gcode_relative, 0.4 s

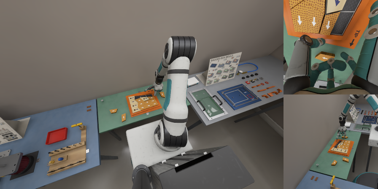R 500 -150 65, -4 1 -100, 75 -66 -4, 59, tips 0 -37 147, 112 -36 129, 22 31 146, -22 31 147, 20 7 93. Base. Camera 10 165 867, 53 -17 -83, -30 -95 0

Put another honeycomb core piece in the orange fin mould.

G91 G1 X-6.4 Y-47.7 Z-1.9 A-0.8 B-1.6 C-37.7 S59.6
